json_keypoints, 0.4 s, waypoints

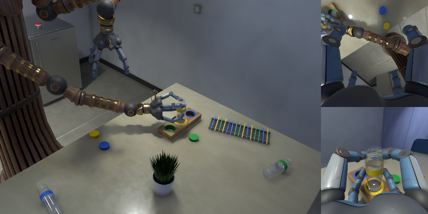R 1027 240 141, 85 53 7, 42 -58 -70, 65, tips 0 -41 177, 41 1 177, 4 44 177, -45 -4 177. L 695 28 399, 0 0 -100, 0 -100 0, 195, tips 0 110 179, 110 0 179, 0 -110 179, -110 0 179. Base. Camera 1527 -1055 1123, -36 73 -58, 88 47 6
{"right": {"points": [925.2, 176.1, 132.9, 1008.7, 264.6, 170.6, 1044.5, 215.0, 111.0], "thumb": [0.0, -41.5, 177.1], "index": [41.2, 1.2, 176.8], "middle": [4.0, 43.6, 177.1], "ring": [-44.7, -3.6, 177.2]}, "left": {"points": [695.5, 28.3, 519.5, 695.2, -79.3, 399.4, 695.2, 136.1, 399.6], "thumb": [0.0, 109.7, 178.8], "index": [109.7, 0.0, 178.9], "middle": [0.0, -109.7, 178.8], "ring": [-109.8, 0.0, 178.8]}, "base": [0.0, 0.0, 0.000]}

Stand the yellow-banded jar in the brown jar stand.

{"right": {"points": [925.0, 177.1, 128.2, 1011.9, 261.2, 160.0, 1041.1, 220.2, 111.0], "thumb": [2.0, -26.9, 171.0], "index": [19.3, -14.6, 166.9], "middle": [-14.9, 20.6, 167.1], "ring": [-21.6, 15.4, 167.2]}, "left": {"points": [695.3, 28.3, 519.5, 695.1, -79.3, 399.4, 695.1, 136.1, 399.7]}}
